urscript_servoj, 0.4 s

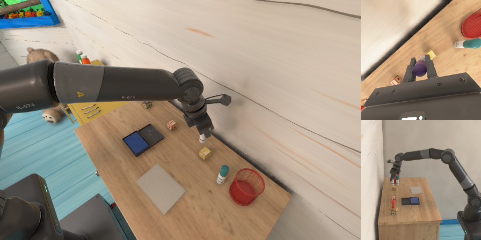R joints 19 32 -4 72 2 56 2, 725 -274 119, 31 -14 -94, -42 -91 0, 24. Camera 413 -493 569, 46 52 -73, 74 -67 -1
servoj([0.3321, 0.5532, -0.0768, 1.2624, 0.0319, 0.9757, 0.0277])
rq_move(199)

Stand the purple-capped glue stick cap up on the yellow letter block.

servoj([0.3492, 0.5564, -0.0753, 1.2648, 0.0371, 0.9679, 0.0098])
rq_move(210)
